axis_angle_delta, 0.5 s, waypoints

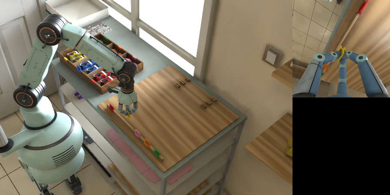R -372 -323 934, 1 0 -100, 0 -100 0, 1, tips 0 -10 145, 5 4 143, -4 7 146. Base. Camera -1265 309 2144, 54 -45 -71, -63 -77 1

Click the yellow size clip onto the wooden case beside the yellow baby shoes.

position: 20.0 0.0 0.7; rotation: -0.62 0.67 0.42 2.3; gripper: 2.7; thumb: 0.0 2.4 -1.5; index: -2.6 -1.6 -2.3; middle: 2.7 -2.1 -2.8
base: 0.0 0.0 0.0
